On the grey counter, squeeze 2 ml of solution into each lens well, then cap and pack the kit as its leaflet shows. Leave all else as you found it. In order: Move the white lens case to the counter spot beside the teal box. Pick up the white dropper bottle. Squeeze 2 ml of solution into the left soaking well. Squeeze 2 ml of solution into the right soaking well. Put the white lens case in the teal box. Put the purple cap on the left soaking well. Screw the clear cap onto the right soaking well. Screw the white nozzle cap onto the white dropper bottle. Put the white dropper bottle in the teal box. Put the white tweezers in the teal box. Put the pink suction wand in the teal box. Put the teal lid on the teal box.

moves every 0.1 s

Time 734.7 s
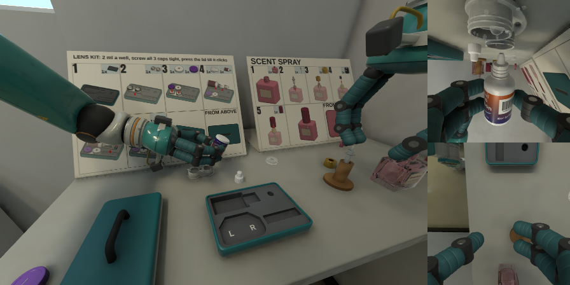C526 R559521295500600500472500596032t500475645i512524647m488524647e627444271 L502538321596527511489500599026t500522645i512479646m488479646e416465277 E486526

hold
hold
hold
hold
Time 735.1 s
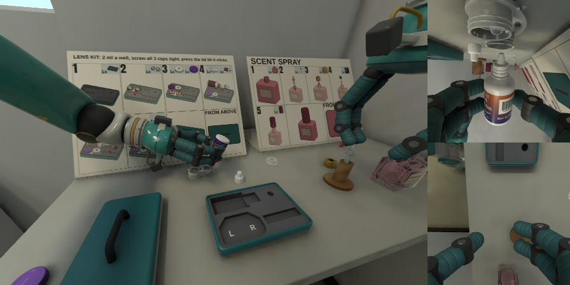C526 R559521295500600500472500596032t500475645i512524647m488524647e627444271 L502538321596527511489500599026t500522645i512479646m488479646e416465277 E486526

hold
hold
hold
hold
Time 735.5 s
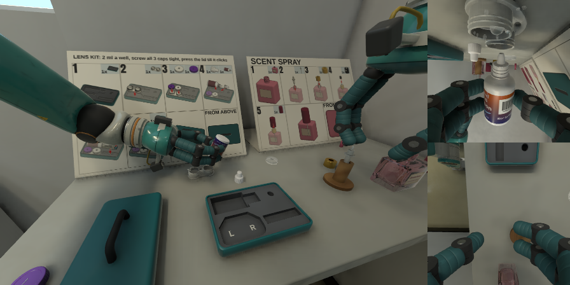C526 R559521295500600500472500596032t500475645i512524647m488524647e627444271 L502538321596527511489500599026t500522645i512479646m488479646e416465277 E486526

hold
hold
hold
hold
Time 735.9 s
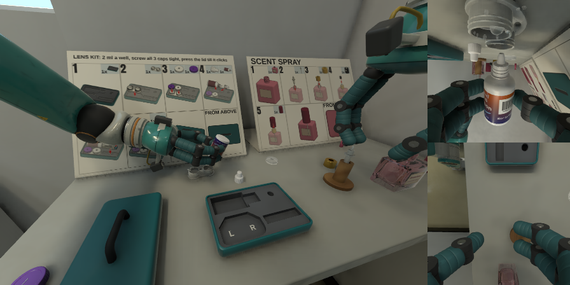C526 R559521295500600500472500596032t500475645i512524647m488524647e627444271 L502538321596527511489500599026t500522645i512479646m488479646e416465277 E486526

hold
hold
hold
hold
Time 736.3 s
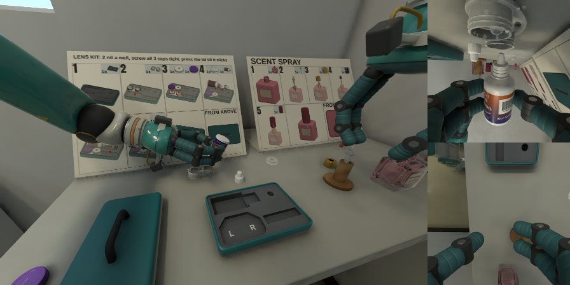C526 R559521295500600500472500596032t500475645i512524647m488524647e627444271 L502538321596527511489500599026t500522645i512479646m488479646e416465277 E486526

hold
hold
hold
hold
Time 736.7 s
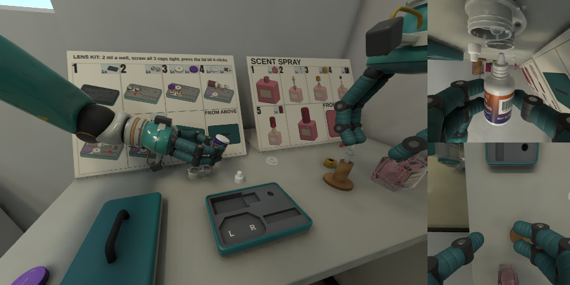C526 R559521295500600500472500596032t500475645i512524647m488524647e627444271 L502538321596527511489500599026t500522645i512479646m488479646e416465277 E486526

hold
hold
hold
hold
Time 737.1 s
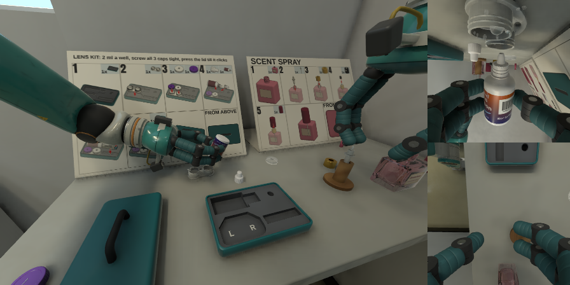C526 R559521295500600500472500596032t500475645i512524647m488524647e627444271 L502538321596527511489500599026t500522645i512479646m488479646e416465277 E486526

hold
hold
hold
hold
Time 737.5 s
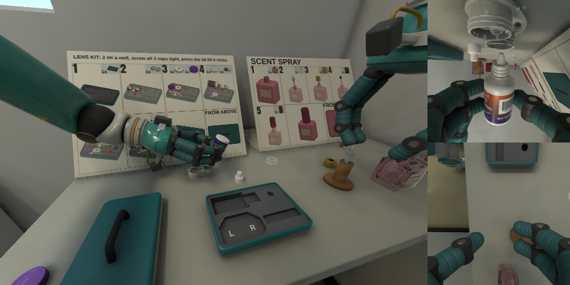C526 R559521295500600500472500596032t500475645i512524647m488524647e627444271 L502538321596527511489500599026t500522645i512479646m488479646e416465277 E486526

hold
hold
hold
hold
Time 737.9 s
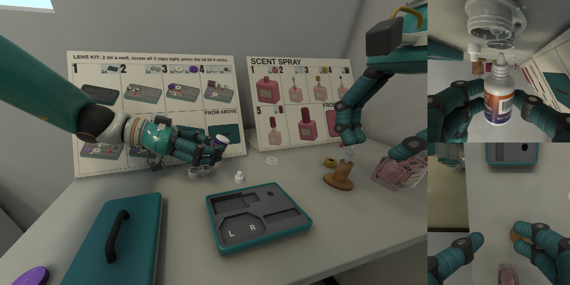C526 R559521295500600500472500596032t500475645i512524647m488524647e627444271 L502538321596527511489500599026t500522645i512479646m488479646e416465277 E486526

hold
hold
hold
hold
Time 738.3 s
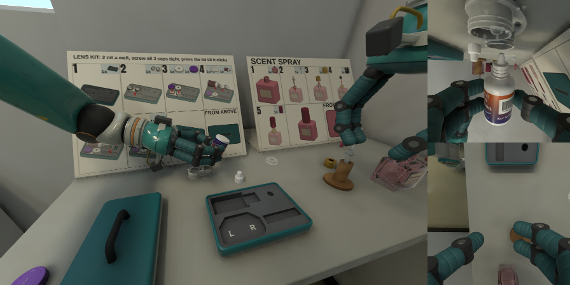C526 R559521295500600500472500596032t500475645i512524647m488524647e627444271 L502538321596527511489500599026t500522645i512479646m488479646e416465277 E486526

hold
hold
hold
hold
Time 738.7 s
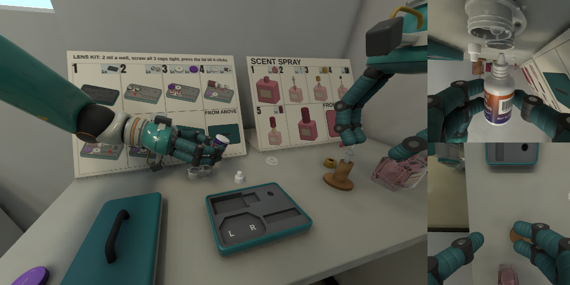C526 R559521295500600500472500596032t500475645i512524647m488524647e627444271 L502538321596527511489500599026t500522645i512479646m488479646e416465277 E486526

hold
hold
hold
hold
